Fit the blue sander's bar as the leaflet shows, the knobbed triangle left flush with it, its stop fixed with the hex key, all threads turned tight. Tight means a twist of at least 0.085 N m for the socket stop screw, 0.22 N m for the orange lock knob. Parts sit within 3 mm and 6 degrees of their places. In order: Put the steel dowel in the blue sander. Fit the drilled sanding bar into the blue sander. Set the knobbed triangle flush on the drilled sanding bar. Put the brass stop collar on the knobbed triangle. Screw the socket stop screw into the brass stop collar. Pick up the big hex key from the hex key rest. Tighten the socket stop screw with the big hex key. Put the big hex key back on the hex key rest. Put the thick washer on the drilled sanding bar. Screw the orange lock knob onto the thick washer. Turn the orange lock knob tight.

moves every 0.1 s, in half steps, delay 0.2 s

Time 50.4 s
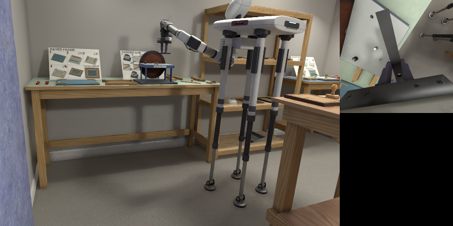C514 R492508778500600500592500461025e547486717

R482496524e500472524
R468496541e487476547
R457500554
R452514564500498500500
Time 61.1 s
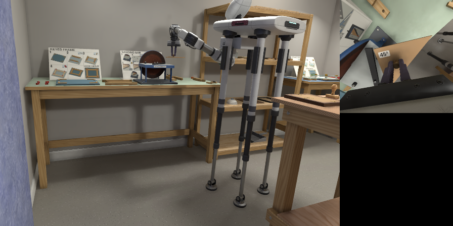C514 R510512811501600500599499485016e543479732

R377498484500454502500
R386516491500460502500
R412542495498468502500
R440560500498476502500
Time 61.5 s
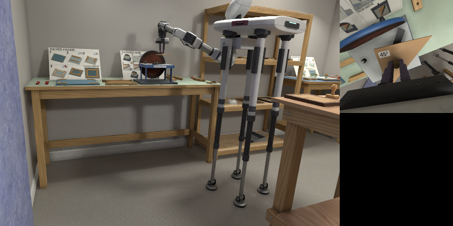C514 R484509806501600501597499523016e541478740

R468560503500486502500
R488546503500494502500
R500526502
hold
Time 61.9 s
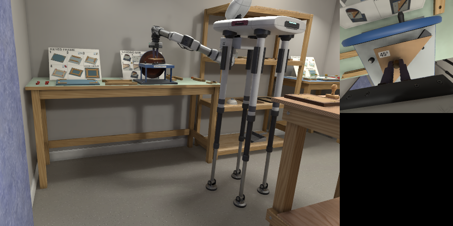C514 R473520806500600500593500538016e537483747

hold
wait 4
R497508510
R494518518
R494526522
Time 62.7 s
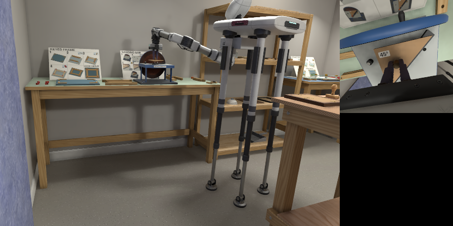C514 R473522806500600500593500538016e537485746

R494526520
R499522514
R503516508
R506510505
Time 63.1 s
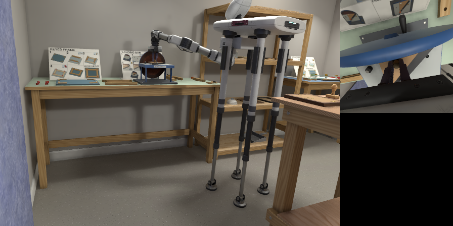C514 R472527810500600500593500538016e536487750

R506504503
hold
hold
R500504502
